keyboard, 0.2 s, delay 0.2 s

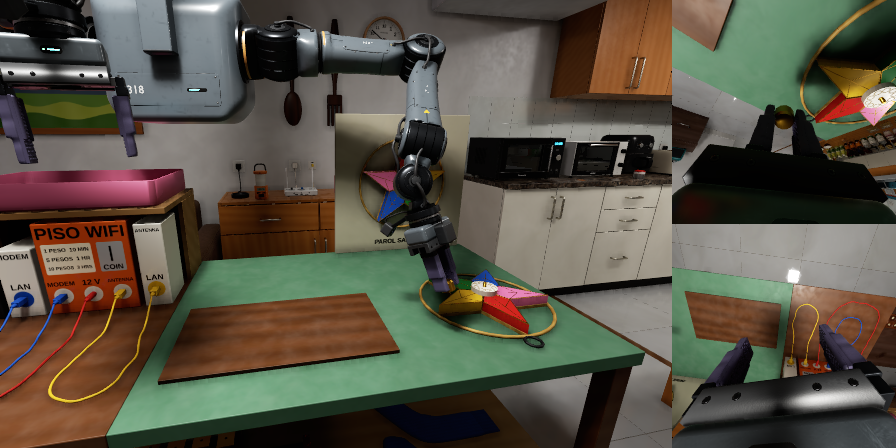R -317 18 408, 6 100 -2, -88 5 -48, 94. L 218 280 579, 32 91 -24, 73 -8 67, 27. Base. Camera 396, 0 27 96, 100 0 0

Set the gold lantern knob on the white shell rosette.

L> d40 f1 w36 i2 q10 j6 x8
